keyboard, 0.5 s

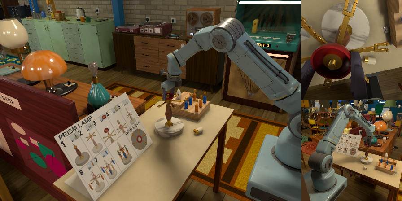R 80 542 1086, -12 99 11, 65 0 76, 57. Camera 760, -3 47 88, 100 6 0

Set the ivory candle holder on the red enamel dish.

> d1 r1 z15
